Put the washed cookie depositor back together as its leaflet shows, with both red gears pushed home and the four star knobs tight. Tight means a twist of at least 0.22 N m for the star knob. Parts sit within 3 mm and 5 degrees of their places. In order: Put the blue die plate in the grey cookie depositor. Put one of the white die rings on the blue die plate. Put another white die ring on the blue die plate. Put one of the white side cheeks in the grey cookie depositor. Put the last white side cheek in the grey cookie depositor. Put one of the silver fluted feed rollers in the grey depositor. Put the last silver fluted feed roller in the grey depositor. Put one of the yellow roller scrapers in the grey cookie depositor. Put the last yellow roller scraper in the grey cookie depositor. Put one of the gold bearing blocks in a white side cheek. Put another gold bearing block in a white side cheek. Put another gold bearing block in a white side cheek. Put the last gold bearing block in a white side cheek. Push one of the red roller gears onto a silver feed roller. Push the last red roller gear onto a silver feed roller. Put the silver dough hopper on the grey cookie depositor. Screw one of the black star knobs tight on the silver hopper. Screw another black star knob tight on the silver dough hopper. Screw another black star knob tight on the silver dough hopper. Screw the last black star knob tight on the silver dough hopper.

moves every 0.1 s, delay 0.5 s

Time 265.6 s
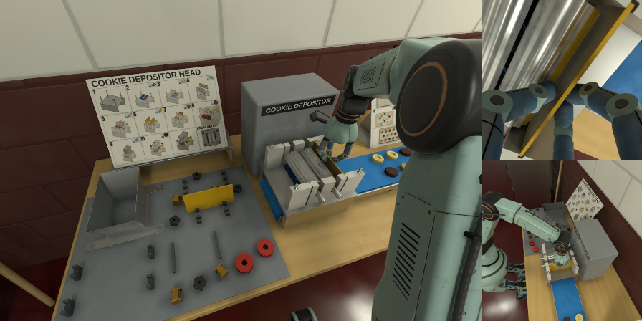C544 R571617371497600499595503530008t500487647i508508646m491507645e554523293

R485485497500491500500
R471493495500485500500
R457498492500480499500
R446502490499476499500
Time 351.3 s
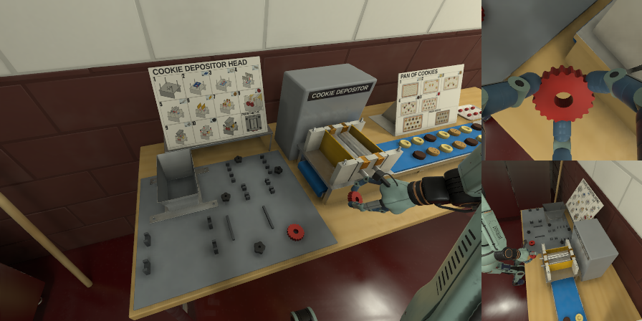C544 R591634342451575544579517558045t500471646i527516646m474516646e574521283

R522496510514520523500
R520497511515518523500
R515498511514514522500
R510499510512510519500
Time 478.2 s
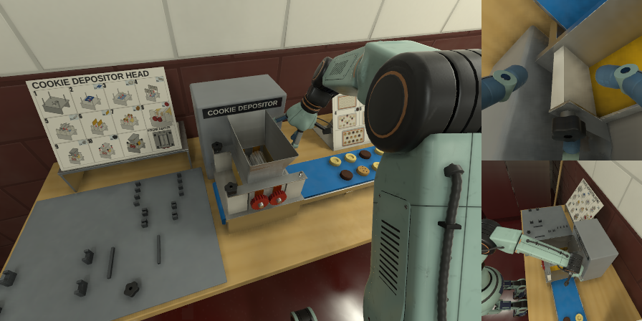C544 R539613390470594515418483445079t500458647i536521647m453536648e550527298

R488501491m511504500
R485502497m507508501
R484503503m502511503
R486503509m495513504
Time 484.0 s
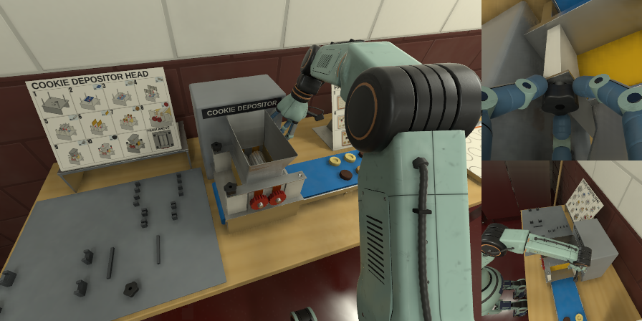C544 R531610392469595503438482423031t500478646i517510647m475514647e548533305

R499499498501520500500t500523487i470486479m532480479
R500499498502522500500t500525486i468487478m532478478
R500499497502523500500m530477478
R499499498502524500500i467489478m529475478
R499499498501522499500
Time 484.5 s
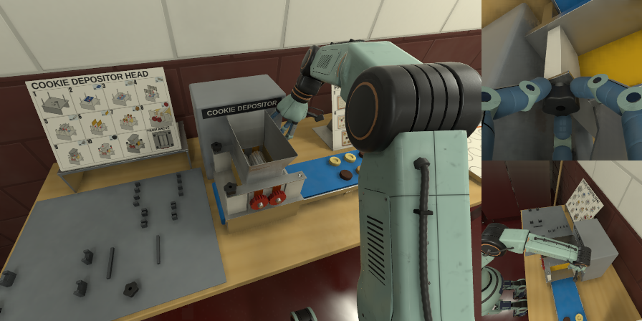C544 R531610392470595505434483426027t500480646i516508645m477515646e547532304

R499499498501519499500i467491478m528473478
R500499499501516500500
R500499499501512500500i467492479m527472478
R500499499500508500500
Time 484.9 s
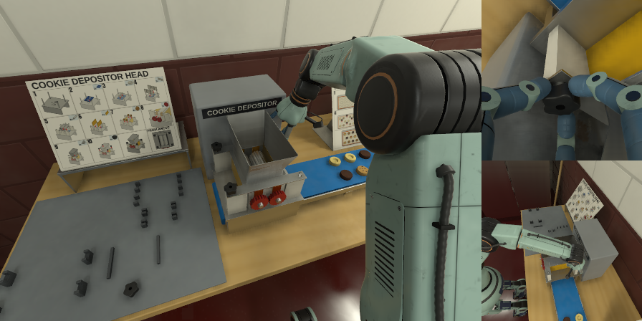C544 R531610392474595516415485450027t500480646i517506645m480518646e546527298

R500499499500506500500i466494480m526470478
hold
hold
R501499500t500519490i474492485m524477483
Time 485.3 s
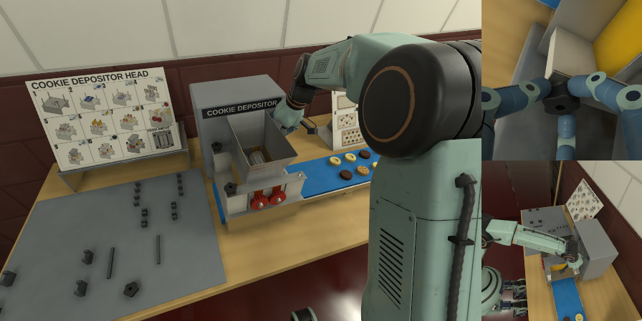C544 R531610391481595524404487476027t500480646i517505644m480518646e545524293

Rt500507497i490498496m508492496
Rt500499500i501500500m499500500
Rt500497500i502502500m497501500
Rt500495500i503503500m496502500
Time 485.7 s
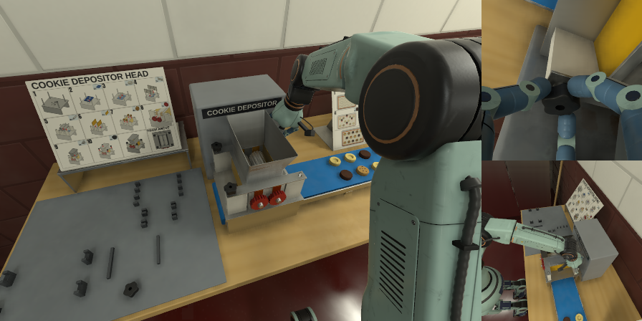C544 R530610391484595525402488484026t500480646i516505644m480518646e544523292

Rt500488500i510509501m490501500
Rt500490500i510510501m489500500
Rm495498500
Ri503504501m501496500
Rt500500501
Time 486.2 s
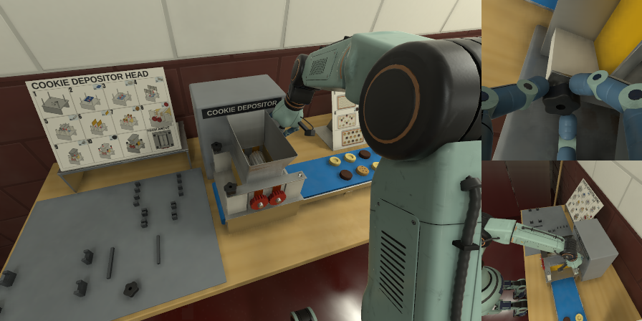C544 R531610391484595525402488484032t500478646i519506645m478520646e544523292

R500500500500498500500
R501501500499488500500
R503501501499478501500
R504501502498470501500
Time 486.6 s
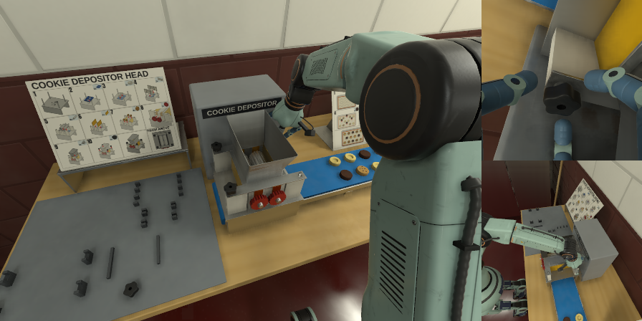C544 R531610391484595526402488484052t500467646i529515646m469520647e544523292

R503501503498466501500
R501501503497465501500
R501500502497468501500
R500500502498480501500
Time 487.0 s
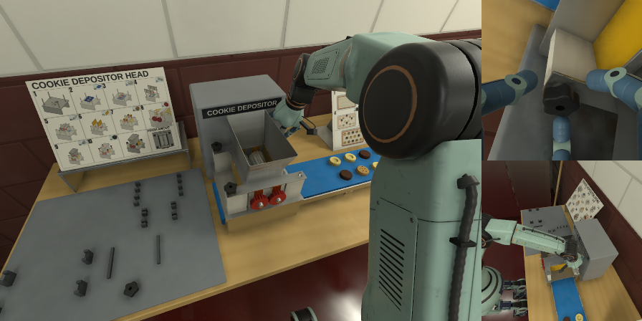C544 R531610391481595523405487473050t500467647i529516647m471517646e545523293

hold
R500500499
R500500500501500500500
R500500500
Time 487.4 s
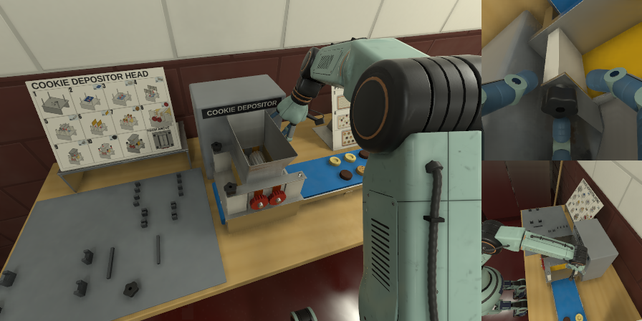C544 R532610392471596507430484431050t500468647i529516647m471517647e547529301

hold
Rt500506500i495498500m504497500
hold
Rt500506500i495498500m504497500
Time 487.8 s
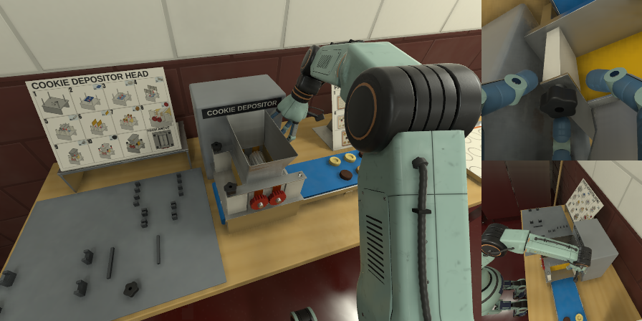C544 R532610392470595502438482423050t500468647i529516647m471517647e548533305

Rt500506500i496497500m500500499
Rt500506500i496497500m499501500
Rt500506500i496497500
Rt500506500i495497500
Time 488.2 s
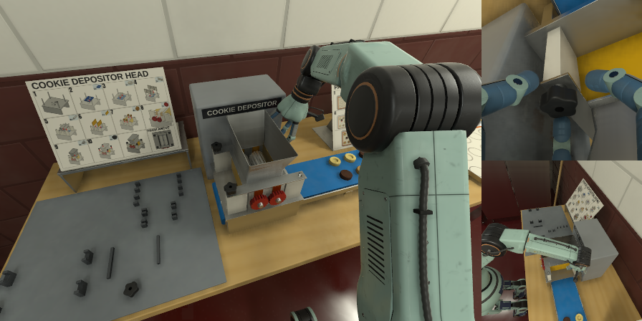C544 R531610392470595503438483423046t500470647i527515647m472516647e548532305

Rt500501500i495498500
R500500500t500500499i495497500
Ri495497500
Ri495497500
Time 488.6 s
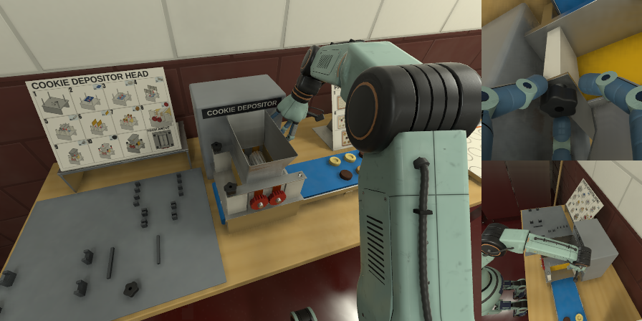C544 R531610392470595503438483423037t500478647i522512647m472516647e548532305

Rt500505498i495497497m506496498
Rt500513495i486492492m516491494
Rt500519491i479488485m524486489
R500500500500501500500t500520490i477487484m525485487
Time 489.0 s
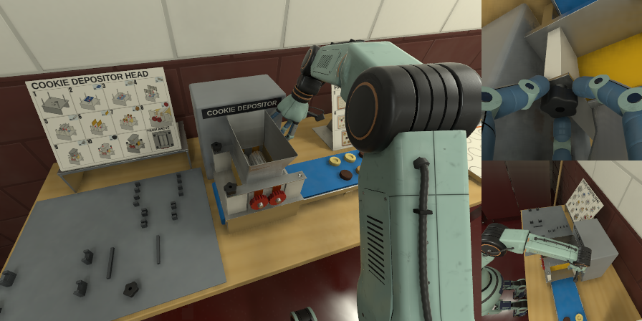C544 R532610392470595503438483423033t500479647i516510647m472517647e548532305

R500499499500508500500
R499499499501515500500i478487485m524484488
R499499498502520500500t500521489i475486482m526481485
R500499498502523500500t500524487i471486479m527478483
R499499498502524500500t500527484i468486476m528475480
R499499499502523500500t500526485i469489478m528473480
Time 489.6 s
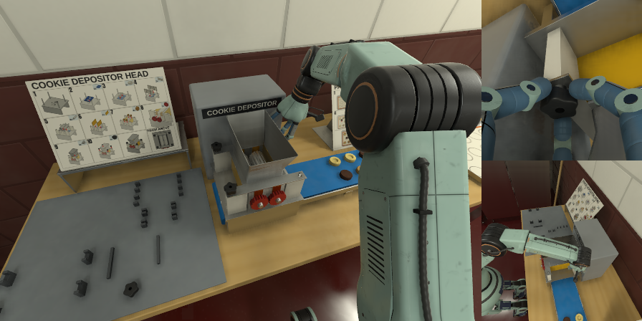C544 R532610392470595503438483424028t500481646i514508646m474516646e548532305

R499498500502522500500i469492480m526470480
R499498500501520499500i469494481m524468480
R499498500501515499500i469496481m522465480
R500498501501511500500i469499481m520463479
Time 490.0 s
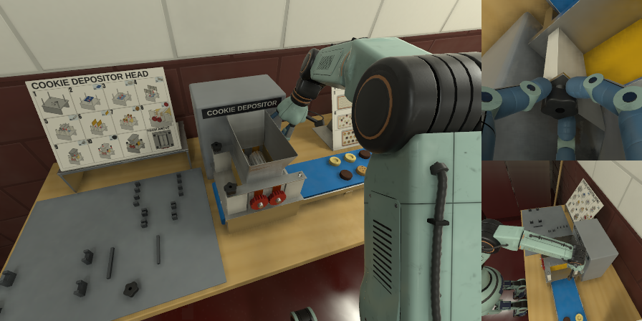C544 R531610391473595513419485443026t500481646i514504645m477520646e547528299

R500498501501509500500
R500498501500506500500t501525485i469502482m520461479
R500498501500504501500t501525485i468503483m519460479
Rt501525485i468504483m519459478
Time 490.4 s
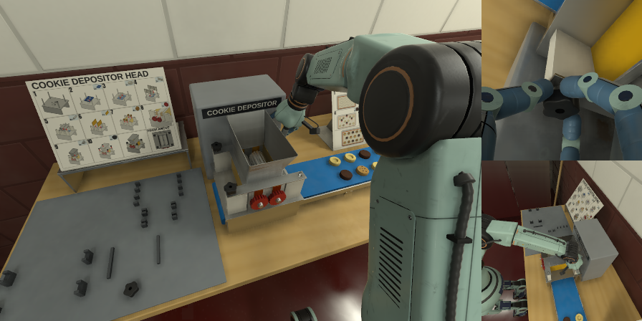C544 R531610391480595522405487471024t500483645i513499643m482523645e545524294

Rt501526485i468505483m518458478
Rt501526484i468506483m518457477
Rt501520489i474504487m521467481
Rt500507497i492499497m508492497
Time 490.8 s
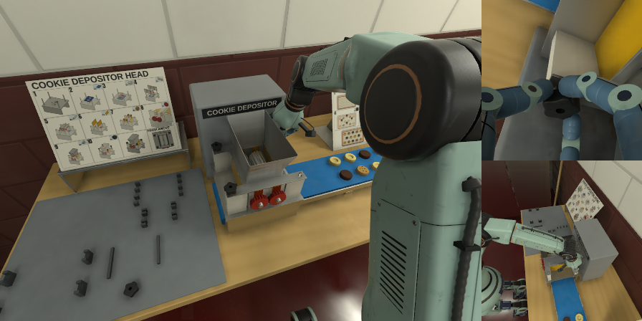C544 R531610391484595525402489483024t500483645i513498643m481523645e544523292

Rt500499500i501500500m499501500
Rt500497500i502502500m497501500
Rt500495500i503503500m494501500
R501500500500500500500t500487500i515513501m486500501
Ri517515502m487498501
R500501500i512516502m493495501
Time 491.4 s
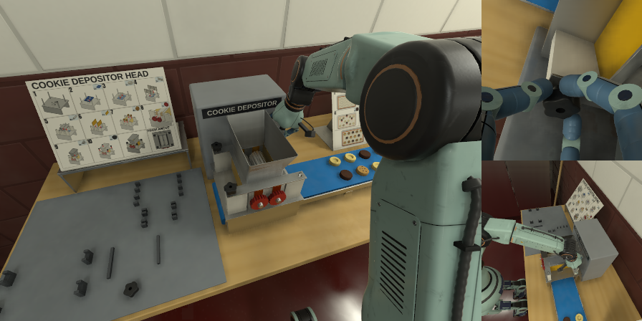C544 R531610391484595526402488484026t500482646i515498644m482524645e544523292

Ri503509501m501493500
Rt500499501i498504501m504494500
hold
hold
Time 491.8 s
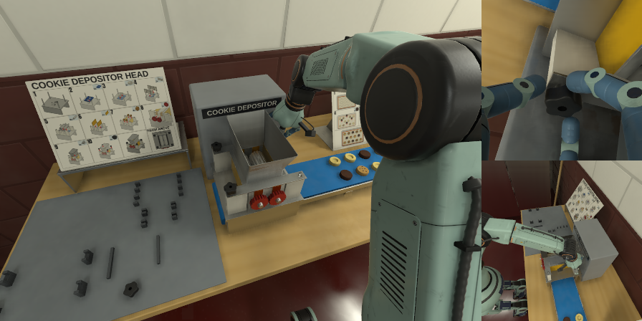C544 R531610391484595526402488484043t500472646i523505645m473525646e544523292

R500497500
R502485499500499500500
R505470497500496499500
R507455494499491498500
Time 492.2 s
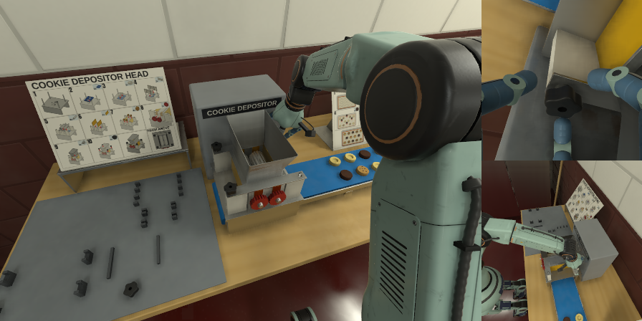C544 R531610391484595526402488484052t500467646i530517647m470518646e544523292

R506447490498486498500
R498447483497482497500
R489451476497480497500
R476461468497479498500
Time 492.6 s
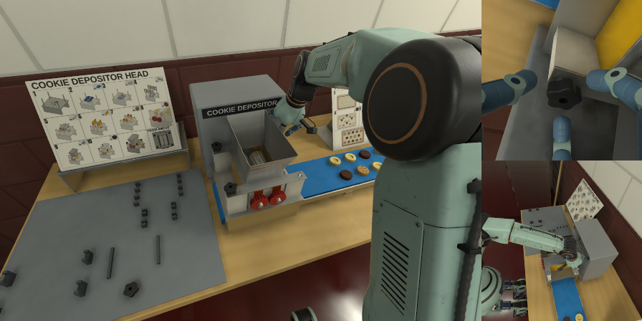C544 R532606391484595525402488483050t500467647i529517647m471517646e544522291

R467470462498479498500
R459482458498480499500
R455492457497482499500
R454501458497483500500
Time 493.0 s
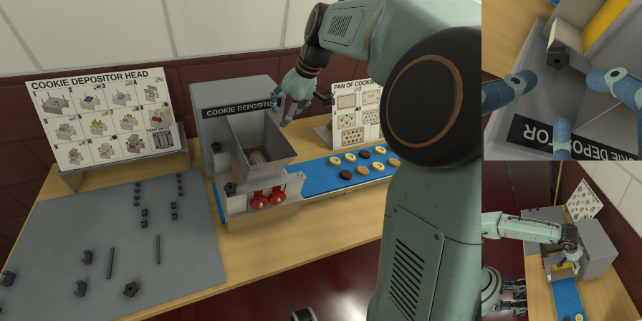C544 R532584385482597519408491462050t500467647i529517647m472517646e545519286

R453507458498484500500
R454512458498485500500
R454517459498486501500
R454521461498487501500
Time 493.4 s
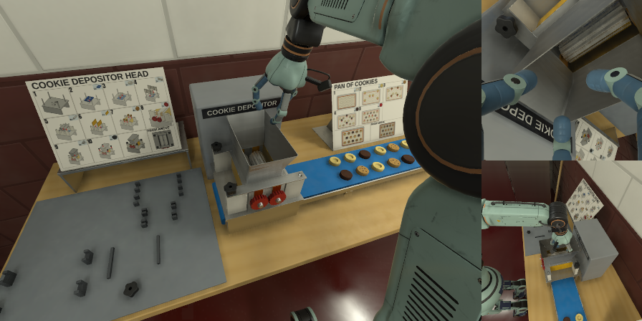C544 R517573368480597511423492437050t500467647i529517647m472517646e543515276

R455523462499487501500
R456527462499488502500
R457529463498489502500
R457531463498489502500
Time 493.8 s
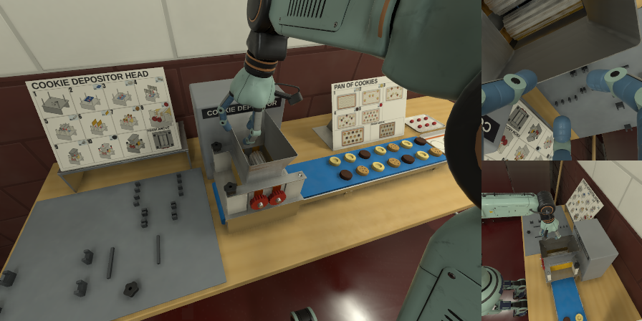C544 R498576350480598504439491421050t500467647i529517647m472517646e542511267

R458533464499490502500
R460535465499490502500
R461536466499490502500
R461539466499491502500
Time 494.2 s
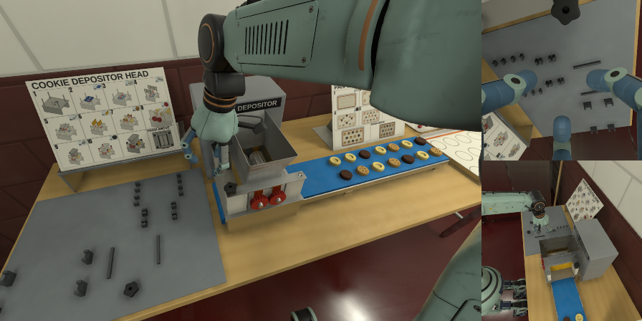C544 R479586333478598499455489411050t500467647i529517647m472517646e541510263

R462540467499491502500
R463542467499491502500
R464543468499491502500
R465545468499491503500
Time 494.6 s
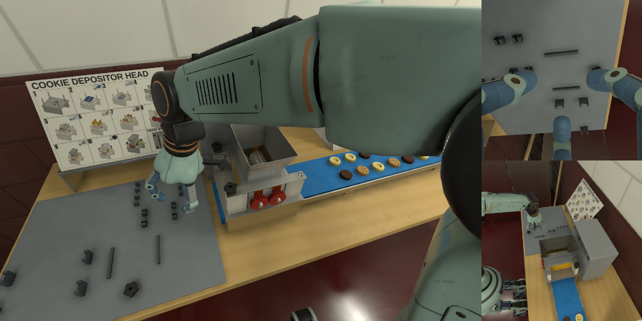C544 R461601318477597494469487406050t500467647i529517647m472517646e537511266

R467546469499491503500
R471543473500491502500
R474542476500492502500
R480537481500492503500
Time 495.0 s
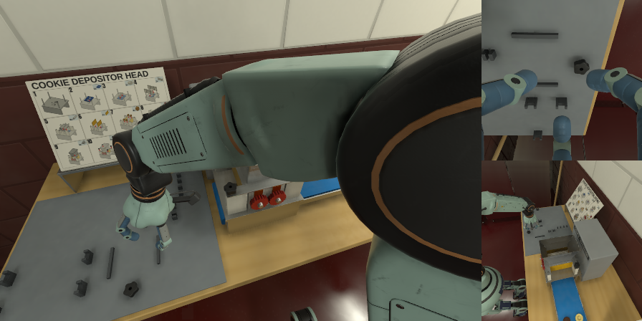C544 R445618304477597490483486403050t500467647i529517647m472517646e527515270

R487530487500493503500
R493524492
R498518498500499501500
R500510500
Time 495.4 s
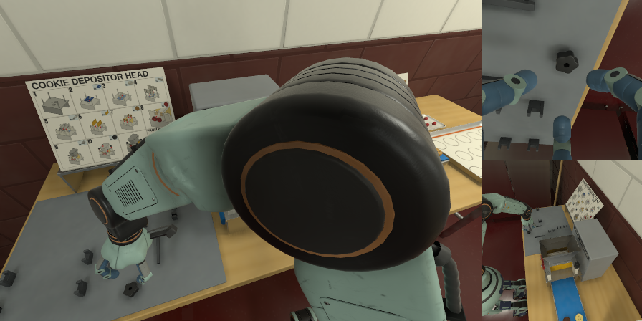C544 R432636291476596486497485401050t500467647i529517647m472517646e512522274

hold
hold
hold
R500504501t500497500i502501500m497501500
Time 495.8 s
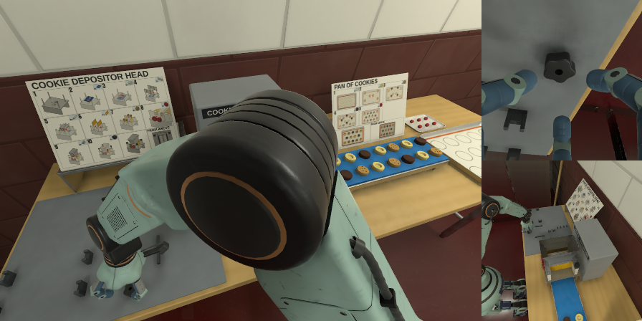C544 R427649286475596484505485401050t500467647i529517647m472517646e503528276

R500508502
R500512502
R500513501
R500512500
R500510500
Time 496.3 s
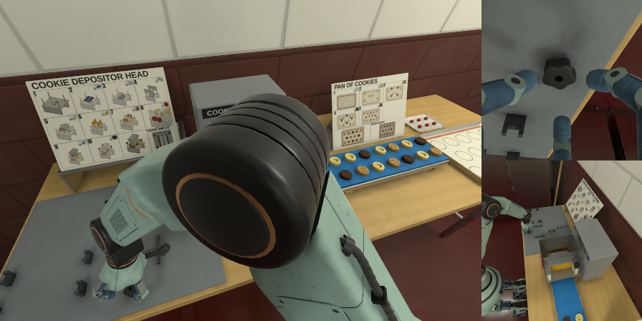C544 R427650286475595484505485401050t500467647i529517647m472517646e501529276

hold
hold
hold
Rt500506500i495497500m504498500
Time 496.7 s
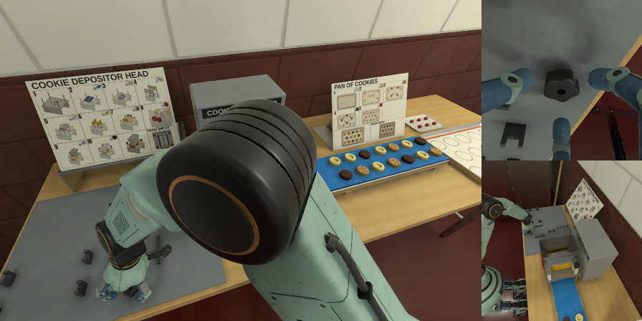C544 R427655287475595484505485401055t500464647i531518647m469518647e499532278

hold
Rt500506500m504498500
Rt500506500i495497500m504498500
Rt500506500i495497500m504498500
Rt500506500i495497500m504498500
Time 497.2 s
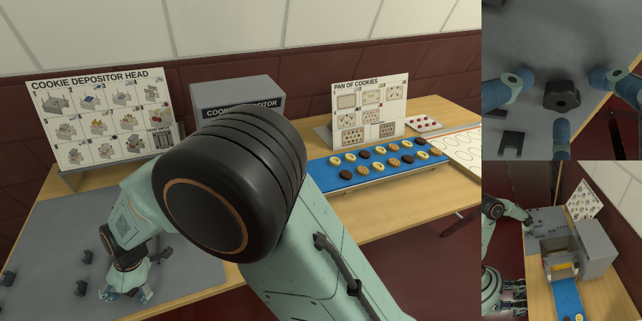C544 R427657287475595484505485401055t500464647i531518647m469518647e498533278

Rt500506500i495497500m504498500
Rt500506500i495497500m504498500
Rt500501500i499500500m504497500
Rt500504498i495497497m504497498
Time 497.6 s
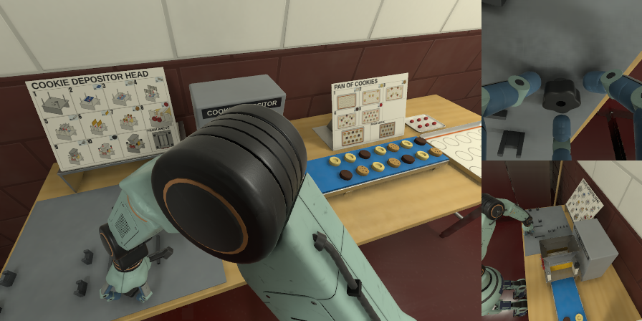C544 R427657287475595484505485401043t500471647i525515647m473516647e498533278

R500501500t500509496i489493495m510494496
Rt500513494i485491492m514492493
Rt500510495i488493494m511494495
Rt500509496
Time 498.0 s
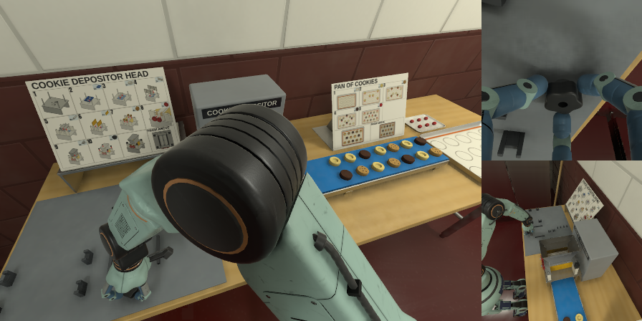C544 R427657287475595484505485401033t500478647i521512647m477514647e498533278

Ri489493495
hold
hold
R500486500
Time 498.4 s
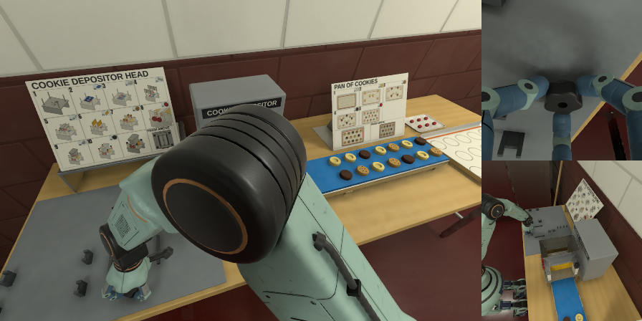C544 R427657287475595484505485401030t500479647i519511646m478513646e498533278

R501472500t500510496i488493494m511493495
R506468502500502500500i487492494
R514472506500504499500t500511496m512492495
R528472511499505498500
R540470515500506498500t500512495i486492493m513492494
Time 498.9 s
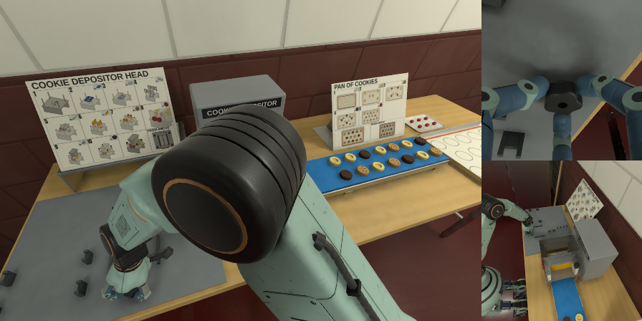C544 R427657287475595484505485401030t500479646i519511646m478513646e498533278

R548469517500507499500t500513494i485491492m514491493
R551469517500507499500i484491492m515491493
R552469518500507498500
R552470518500507498500
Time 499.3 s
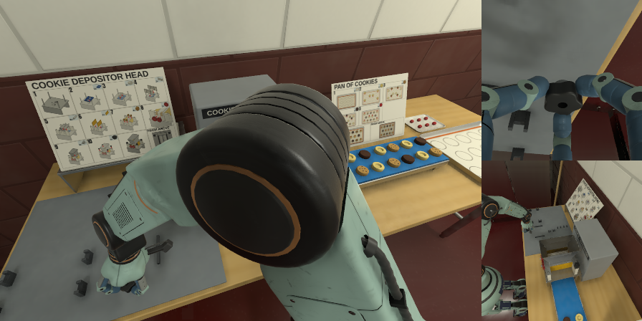C544 R430645288475596485502485401030t500479646i519511646m479513646e506526276

R553469518500508498500m514490493
R553470518500507498500
R554471518501507498500
R553472517501508497500
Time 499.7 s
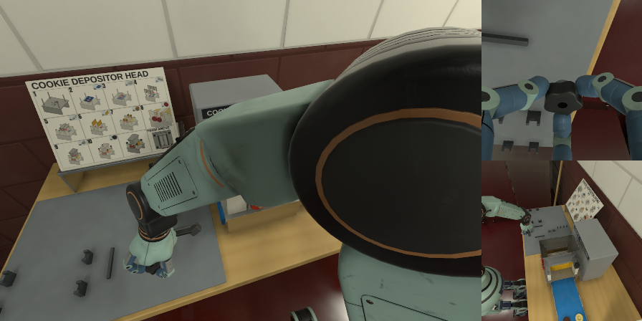C544 R449632295474596487492485402029t500479646i519511646m479513646e524516271

R554472518500509497500
R554472518500509498500
R555472519500509498500
R554473519500509498500
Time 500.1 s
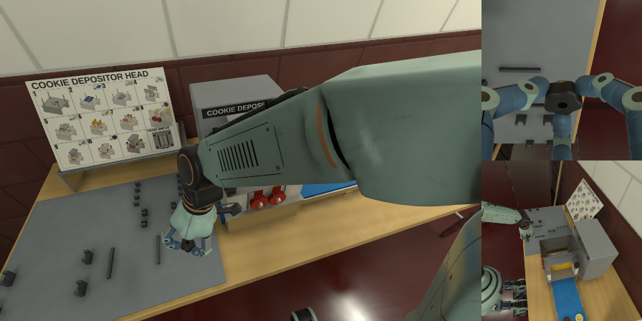C544 R472618303474596490481485403029t500479646i519511646m479513646e542510261

R555474520501510498500
R554475520501511498500
R554476521500511498500
R555477524500513498500
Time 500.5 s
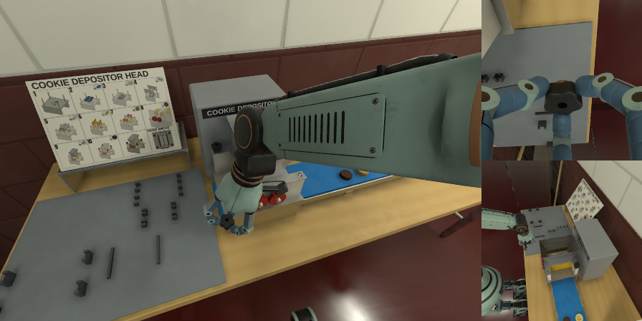C544 R495606310474596494468486406029t500479646i519511646m479512646e551507247

R552480527501515498500
R548485529501516499500
R540492533501516499500
R528501534501516499500
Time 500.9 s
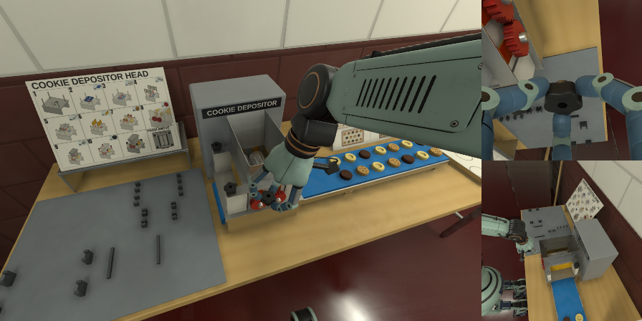C544 R518595319475597498454487412029t500479646i519511646m479512646e549507238

R513514534501516500500
R501524531501514501500
R493529523501510500500
R490530516501506500500
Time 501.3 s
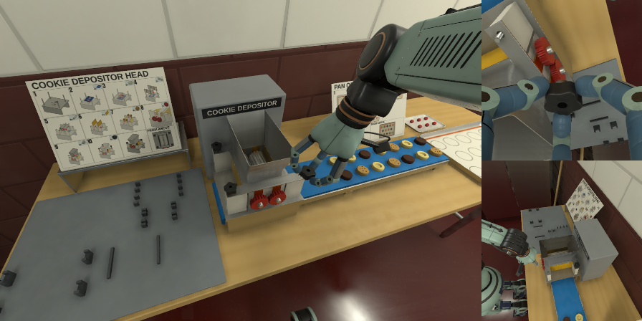C544 R541586330475597505436487424029t500479646i519511646m479512646e543508243

R491524509501503500500
R494517505i485490492
R497510502
R499503501
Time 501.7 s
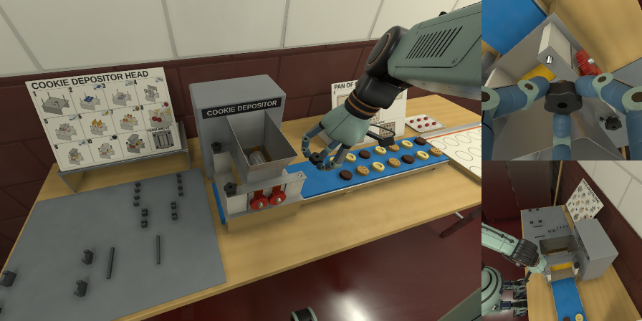C544 R547591344477597510421487440029t500479646i519511646m479512646e545508255

hold
hold
R498504501
R497508502500499499500
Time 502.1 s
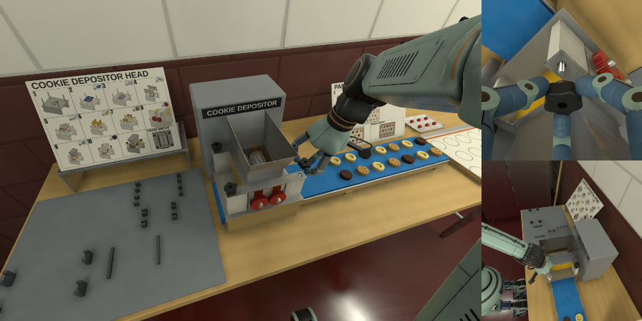C544 R544601349477597512418488444029t500479646i519511646m479512646e546509260

R498508502
R500506501
R500505500
R500504500
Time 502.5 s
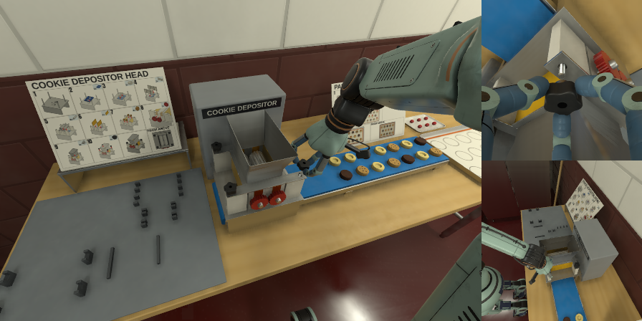C544 R543602349477597513418488444029t500479646i519511646m479512646e546510261

R500504500
R500503500
R500503500
R500504500
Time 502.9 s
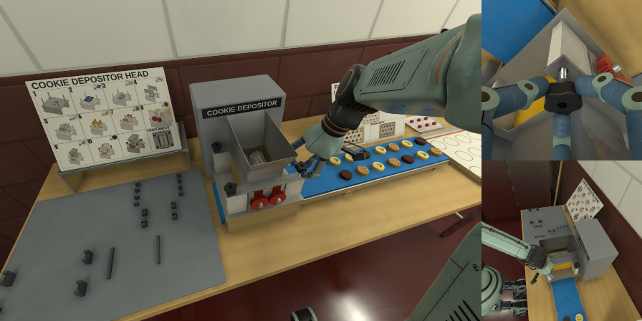C544 R543605350478597512418489444029t500479646i519511646m479512646e546510262

hold
hold
R500498500
R500493500
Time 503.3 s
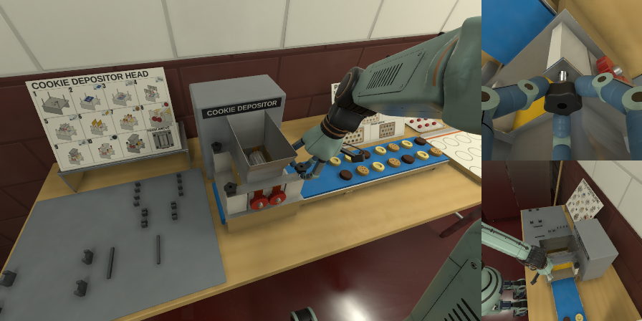C544 R543606350478597512418489444029t500479646i519511646m479512646e546510263

R500489500
R500488500
R500492500
R500497500499500500500
hold
